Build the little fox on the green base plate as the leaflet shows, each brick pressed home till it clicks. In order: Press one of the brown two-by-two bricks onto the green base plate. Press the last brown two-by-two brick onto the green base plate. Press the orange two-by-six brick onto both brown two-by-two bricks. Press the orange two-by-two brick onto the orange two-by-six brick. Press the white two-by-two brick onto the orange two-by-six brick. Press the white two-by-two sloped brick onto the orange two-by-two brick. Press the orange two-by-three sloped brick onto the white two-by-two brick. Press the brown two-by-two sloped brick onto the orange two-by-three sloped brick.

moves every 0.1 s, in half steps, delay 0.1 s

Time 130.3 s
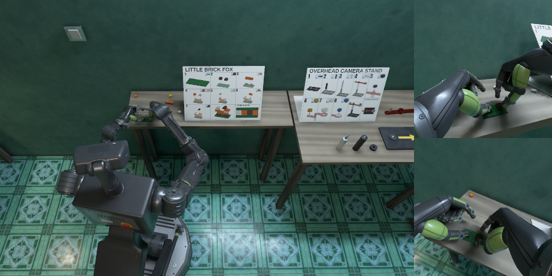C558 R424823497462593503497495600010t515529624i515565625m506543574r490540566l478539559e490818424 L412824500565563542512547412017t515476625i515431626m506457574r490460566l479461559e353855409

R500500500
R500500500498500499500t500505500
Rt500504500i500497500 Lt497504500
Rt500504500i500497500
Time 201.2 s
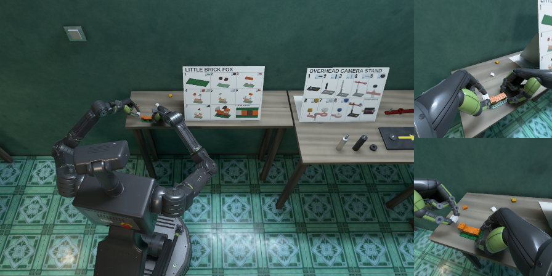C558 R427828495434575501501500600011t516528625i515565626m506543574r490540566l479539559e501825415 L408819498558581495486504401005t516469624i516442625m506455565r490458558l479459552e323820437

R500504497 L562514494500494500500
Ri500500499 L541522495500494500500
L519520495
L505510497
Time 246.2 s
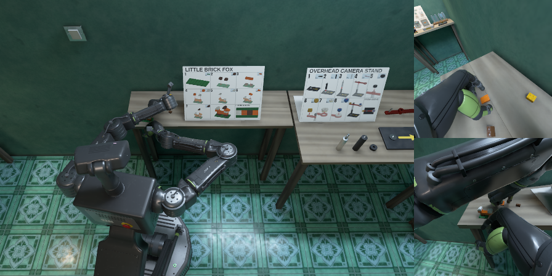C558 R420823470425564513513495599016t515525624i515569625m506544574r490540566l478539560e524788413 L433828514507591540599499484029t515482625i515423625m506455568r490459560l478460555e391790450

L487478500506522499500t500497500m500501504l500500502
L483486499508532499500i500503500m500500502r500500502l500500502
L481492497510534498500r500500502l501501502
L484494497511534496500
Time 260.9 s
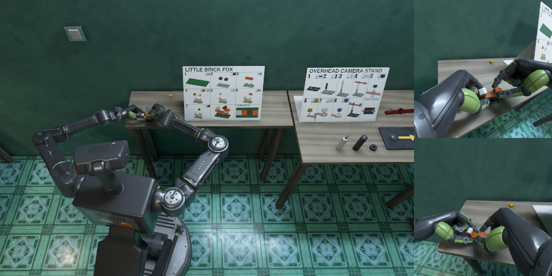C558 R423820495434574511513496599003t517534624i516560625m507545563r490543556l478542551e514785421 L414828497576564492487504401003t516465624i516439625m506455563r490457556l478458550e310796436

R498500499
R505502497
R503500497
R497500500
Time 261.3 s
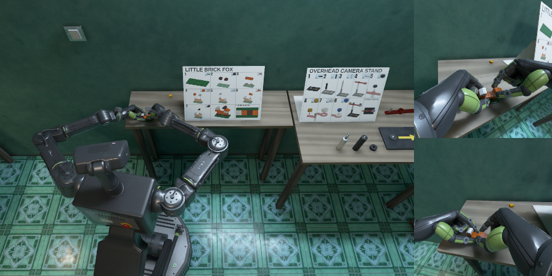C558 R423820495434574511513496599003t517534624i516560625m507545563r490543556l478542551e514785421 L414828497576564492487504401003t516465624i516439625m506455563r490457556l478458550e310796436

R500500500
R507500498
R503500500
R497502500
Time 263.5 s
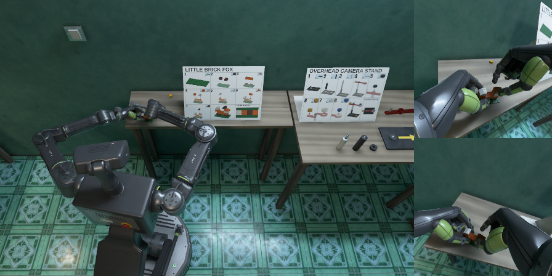C558 R422817496468594507512496599010t516529624i515564626m507544567r490541560l478540554e502770427 L414828497576564492487504401003t516465624i516439625m506455563r490457556l478458550e310796436

Rm499501504r500500503l500500503
Rm499501503r500500502l500500502
Rt500505500i500495500m500500504r500500503l501499503
hold
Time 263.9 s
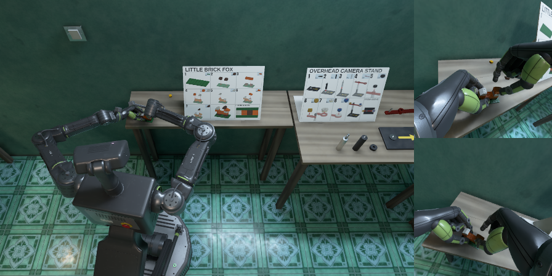C558 R423817496470595507512497599011t515529624i515565626m506544572r490541564l478540558e500769428 L414828497576564492487504401003t516465624i516439625m506455563r490457556l478458550e309796436

Ri500494500
Rt500504500i501494500
Ri501494500
R503498497t500504500i501494500 Lt503488496i502514495
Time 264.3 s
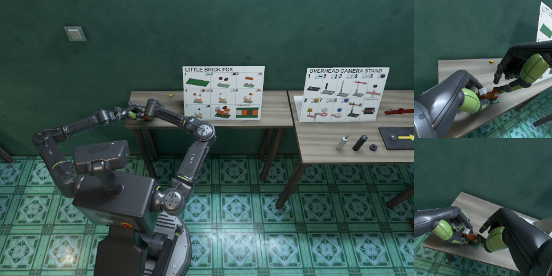C558 R422817496470595507512496599001t515535624i516558626m507544574r490540566l479539560e500769428 L414828497576564492487504401003t516465624i516439625m506455563r490457556l478458550e309796436

Rt500504500i501494499
R503500497t499504500
R503506497t499504500
R501510496t500504500i500499500
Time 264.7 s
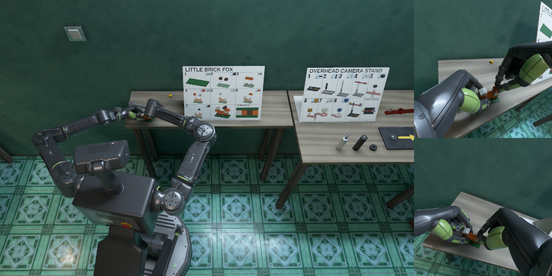C558 R423817496470595507512496599000t515539625i517552625m507544574r490540566l479539560e500769428 L414828497576564492487504401003t517465624i516440625m506455563r490457556l478458550e309796436

R501512496t500503499i500498499
R502516494t501507497i501493497m500500498r500500498l500500499
R504520495m500500497r500500497l500500498
R502524494t501508497i501492497
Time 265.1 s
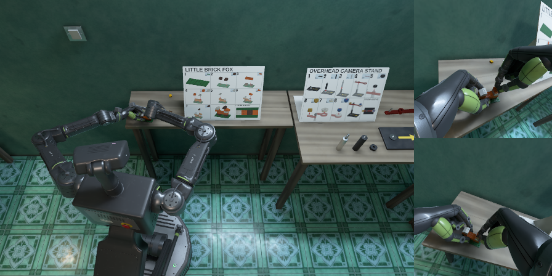C558 R423818495469595508512495599000t515540624i517551625m507544573r490540565l479539559e501770427 L414828497576564493487504401003t517465624i516440625m506455563r490457556l478458550e309796436

R501528493t501509497i501492497m500500497r500500497l501501498
R501528493t501510497i502491497l501501498
R501528493496500499500t501511496i502490496m500500497r500501498
Rt501512496i502489496r500501498l500500498
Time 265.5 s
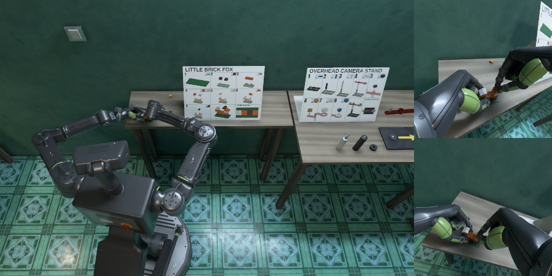C558 R423818495469595509513495599000t516539624i517550625m507544570r490541562l479540556e501770427 L414828497576564493487504401003t516465624i516440625m506455563r490457556l478458550e309796436

Rt501514495i502488495 Lt501488496
R498524493t501515494i502487494m500500499
R499510494t501516494i502486494m500500499r500500499l500500499
R498494496t500517493i501485493m500500498l500501499
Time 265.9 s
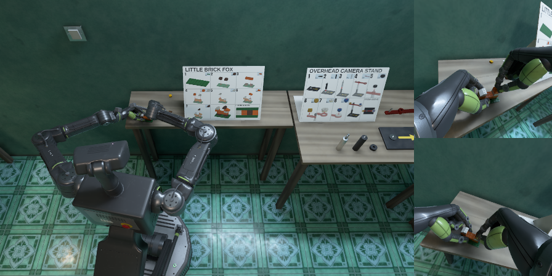C558 R424819495469595509513495599000t517539624i520550625m507544568r490541560l479540555e502770427 L414828497576564493487504401003t516466624i516440625m506455563r490457556l478458550e309796436

R495490496r500501499
Rt501509497i495492496
R503494497t504503500i500496499m500500501
Rt505504499m500500502r500499501l501499501
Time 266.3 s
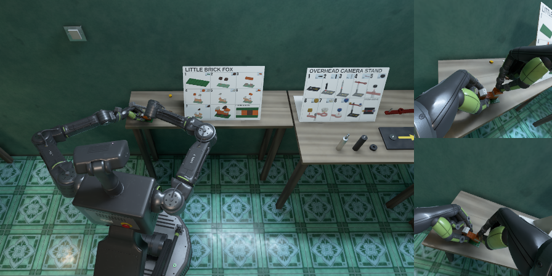C558 R423818495469595507513497599000t510542623i517549625m507544566r490542559l478541554e501770427 L414828497576564492487504401003t516466624i516440625m506455563r490457556l478458550e309796436

Rt505506499i501494498r500499502 L501498498
Rt505508498i502491497
R501496498t505506498i501494497m500500501l500500501
R501494498t504497500i499504500m500500503r500500502l500500502
R501490498t504487501i498515501m500500505r500499504l500499503
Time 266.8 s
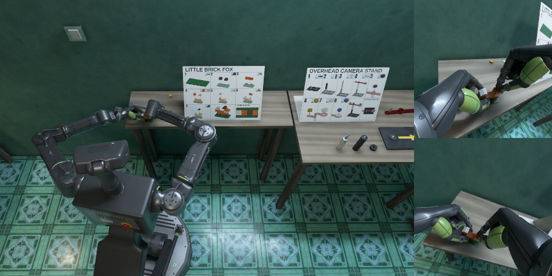C558 R423817495469595507513497599000t511541623i517550625m507544569r490541561l479540555e501770427 L414828497576564492487504401003t516466624i516440625m506455563r490457556l478458550e309796436

R501484498t503485501i498518501m499500505r500499504
R503482497502508501500l500499502
R503484497500522503500t500494500m500500501l500500502
R505488497499532504500
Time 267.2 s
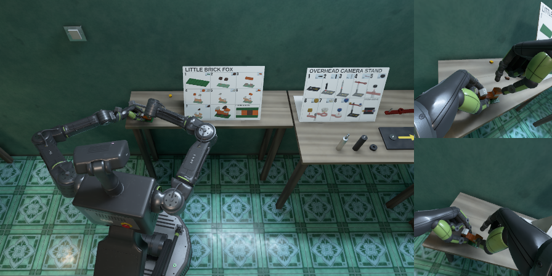C558 R423815495469595508515496599012t515528624i515566626m506544574r490540565l479539558e501769427 L414828497576564492487504401003t516466624i516440625m506455563r490457556l478458550e309796436

R507492498502536504500e481486505
R505496497502536504500e476486506
R504496498502534504500
R504498498502534504500
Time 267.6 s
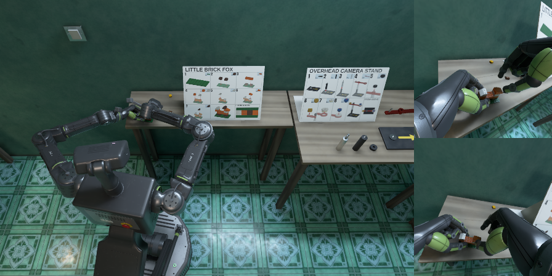C558 R424814495469594516539497592015t515526624i515568626m507544574r490540566l478539560e497766428 L414828497576564492487504401003t516466624i516440625m506455563r490457556l478458550e309796436

R504498498502536504500
R503498497502536504500
R504498495502536504500
R507500498503534503500e468492507
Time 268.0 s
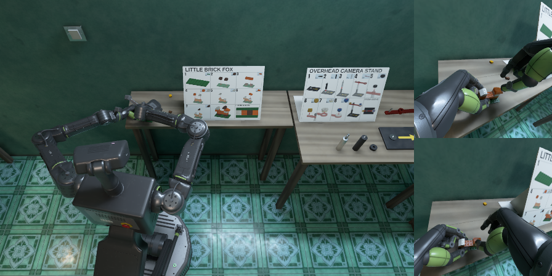C558 R425813496472592526564498576015t515526624i515568626m507544574r490540566l478539560e491766430 L414828497576564492487504401003t516466624i516440625m506455563r490457556l478458550e309796436

R511500499503534503500
R517502501503536503500
R523504504503536503500
R530508507503536503500
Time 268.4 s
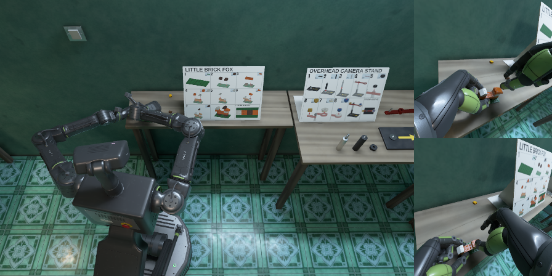C558 R427814496477591534580498560015t515526624i515568626m507544574r490540566l478539560e486765431 L414828497576564492487504401003t516466624i516440625m506455563r490457556l478458550e309796436

R536510509503534503500
R541512510503536503500
R544514510504536501500
R542514512504536501500
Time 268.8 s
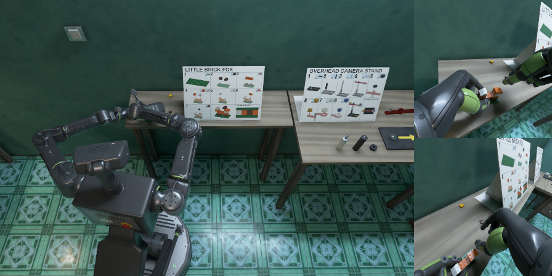C558 R436817499486590541594499533015t515526624i515568626m507544574r490540566l478539560e484769433 L414828497576564492487504401003t516466624i516440625m506455563r490457556l478458550e310796436

R539514512504536501500e483510504
R532512508504534501500
R525512508504534501500
R518514507504536501500
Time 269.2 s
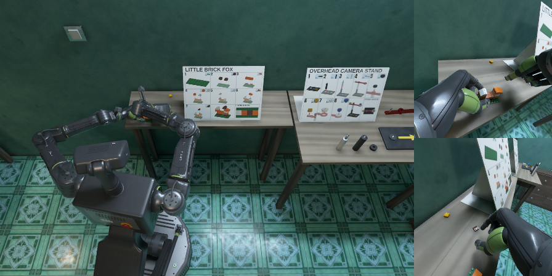C558 R443820502496589546599499511015t515526624i515568626m507544574r490540566l478539560e481770433 L414828497576564492487504401003t516466624i516440625m506455563r490457556l478458550e309796436

R511512506506536499500e458536510
R505510504506536499500
R502506501504536501500
R500502500503528500500
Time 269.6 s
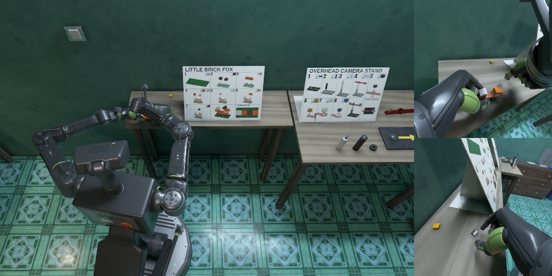C558 R446823504508587548599499484015t515526624i515568626m507544574r490540566l478539560e473777435 L414828497576564492487504401003t516466624i516440625m506455563r490457556l478458550e309796436

hold
hold
hold
hold
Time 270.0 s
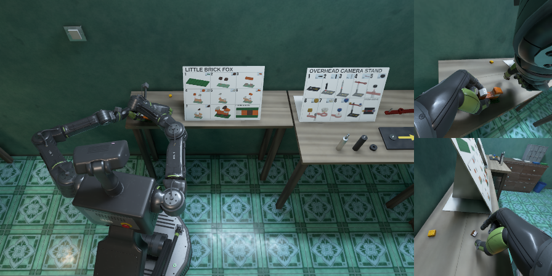C558 R446823504514587548596499472015t515526624i515568626m507544574r490540566l478539560e468778435 L414828497576564493487504401003t516466624i516440625m506455563r490457556l478458550e309796436

hold
R506502502
R515512507502498501500
R519522511502496501500
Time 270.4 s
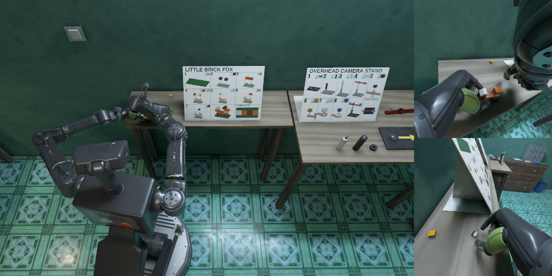C558 R447824505514587548596500472015t515526624i515568626m507544574r490540566l478539560e468778435 L414828497576564492487504401003t516466624i516440625m506455563r490457556l478458550e310796436

R514524514
R508520512
R502510504
R501504498
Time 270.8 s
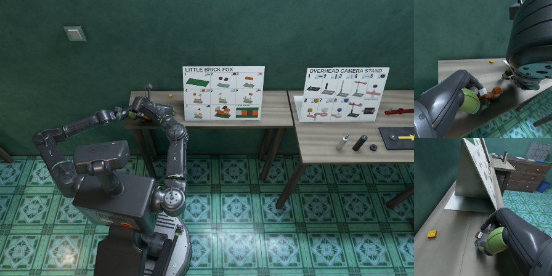C558 R449828508513586548596500474015t515526624i515568626m507544574r490540566l478539560e469781436 L414828497576564492487504401003t516466624i516440625m506455563r490457556l478458550e310796436

R501502498
Ri500500499
Rt500499500
hold
hold
Rt499498501
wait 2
Rt500505500i500497500
hold
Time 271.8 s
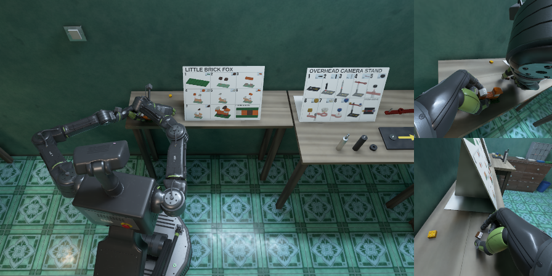C558 R449828508513586549597500474015t515526625i515568625m507544574r490540566l478539560e469781436 L414828497576564492487504401003t516466624i516440625m506455563r490457556l478458550e310796436

Rt500506500
Rt499505500i500497501
Rt499506500
Rt499506499i500496500
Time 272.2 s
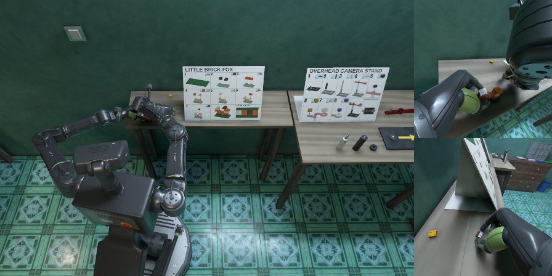C558 R449829508513586549597500474009t516530625i515565626m507544574r490540566l478539560e468781436 L414828497576564493487504401003t516466624i516440625m506455563r490457556l478458550e310796436

Rt498507499i500493499
Rt498506500i500493500
Rt499503499i501497499
Rt499509497i501492497m500500498r500500499l500500498
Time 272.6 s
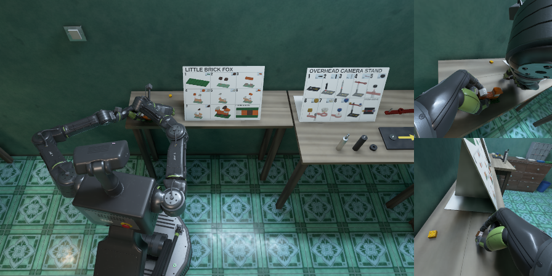C558 R449828508513586549597500474004t516534626i515561626m507544574r490540566l478539560e469781436 L414828497576564492487504401003t516466624i516440625m506455563r490457556l478458550e310796436

R501502498500500500500t500514494i502487495m500500497r500500497l501500497
Rt500516494i502487495m500500497
R503498497500494500500i502486495m500500497r500500497l501501497
R503492497500480500500m500500497r500500497e535502498
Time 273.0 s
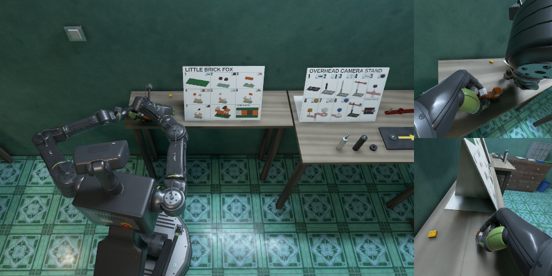C558 R449829508513586549596500474002t516535624i515561625m507544571r490540563l479539557e468781436 L414828497576564492487504401003t516466624i516440625m506455563r490457556l478458550e310796436

R503484497500468500500t500512496i502488496m500500497l500500498e551500498
R504480495500464500500t500508498i501492498m500500497r500500497l500500498
R501476496500464500500t501507498i501494498m500500497l500500498
R497474495500462500500m500500497r499501498l500501498
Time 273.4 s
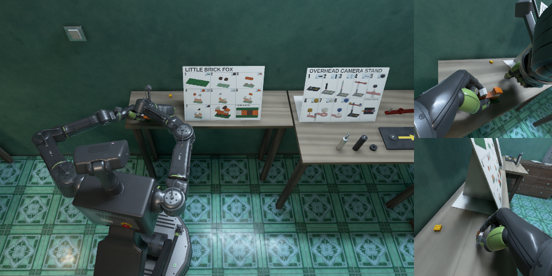C558 R449826508503586550600500493003t515535624i515561625m507544568r491540560l479540554e478781435 L414828497576564492487504401003t516466624i516440625m506455563r490457556l478458550e310796436

R491470492501462498500
R486470489501464498500r500502499
R480474486498464499500
R474480484500464500500
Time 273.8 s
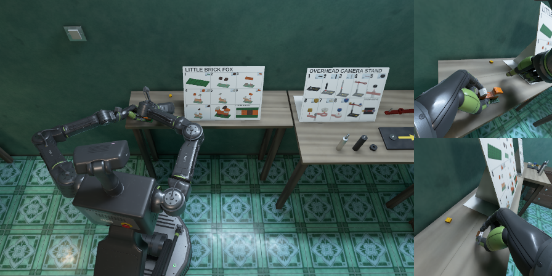C558 R446821506490586550598499521003t516535624i515561625m507544565r490541558l479541553e488777433 L414828497576564492487504401003t516466624i516440625m506455563r490457556l478458550e309796436

R470484483500464500500e526486490
R471484481500464500500e523484491
R473484483500464500500
R474486484500464500500
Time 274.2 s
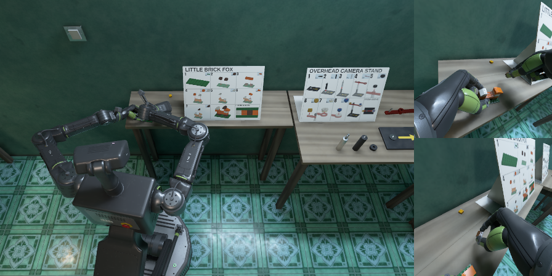C558 R439817502477586545587498549003t516535624i515561625m507544565r490542558l479541552e495774430 L414828497576564492487504401003t516466624i516440625m506455563r490457556l478458550e309796436

R476486485500464500500
R477486486500464500500 Lt501486496i502512496
R479488488502464501500
R481490489502464501500e525498489
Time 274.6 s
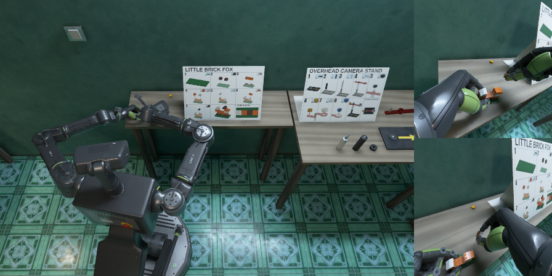C558 R434815500467587538573498568003t516535624i515561625m507544565r490542558l479541552e499773429 L414828497576564492487504401003t516466624i516440625m506455563r490457556l478458550e309796436

R482492490500464500500e522496489
R486492491500464500500
R486494491500464500500
R488496493502464501500
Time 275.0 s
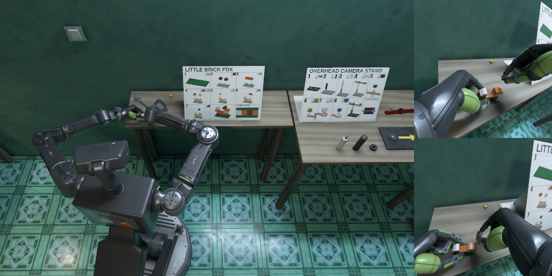C558 R429813497458587527550497587003t516535624i515561625m507544565r490542558l479541552e505773426 L414828497576564492487504401003t516465624i516440625m506455563r490457556l478458550e309796436

R489502494502464501500
R495506496500464500500t502507498
R498506499500464500500e519506490
R500504500502464501500
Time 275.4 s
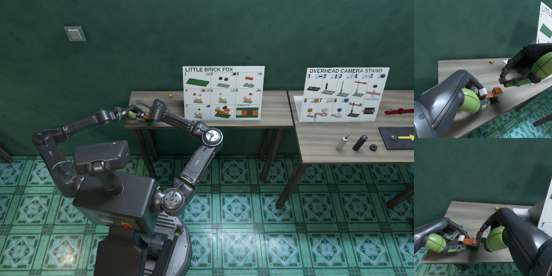C558 R427814496452586515525497597003t516535624i515561625m507544565r490542558l479541552e510776424 L414828497576564492487504401003t516465624i516440625m506455563r490457556l478458550e309796436

R500502500502470501500
hold
hold
R503498497
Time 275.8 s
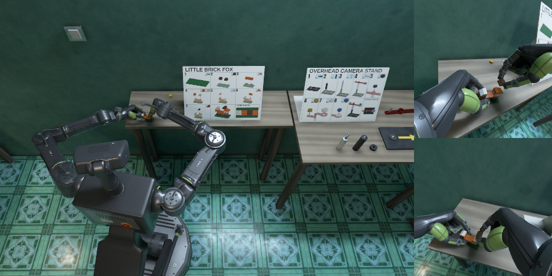C558 R426815496450586507508497600003t517535624i515561625m507544565r490542558l479541552e511777423 L414828497576564492487504401003t516465624i516440625m506455563r490457556l478458550e309796436

hold
R495500496
R480500493501498498500
R474506491
